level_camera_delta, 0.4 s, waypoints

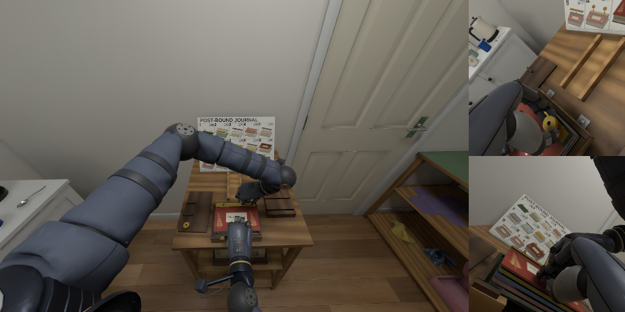R -3 555 283, -2 69 72, -2 -73 69, 0, tips 13 47 121, 22 51 126, 3 51 126, -12 51 122, -28 53 109. L 56 543 379, -1 100 0, 94 1 -34, 17, tips 16 -30 124, 24 -61 126, 5 -62 125, -10 -43 56, -22 -42 51. Base. Camera 632, 0 63 78, 100 0 0

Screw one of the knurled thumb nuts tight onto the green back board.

R501503500499500500500t500498500i500497499m500498499r500498500l500498500 L500500501499559499484t502474490i497516494m500513494r500501500l500500500 B500500500
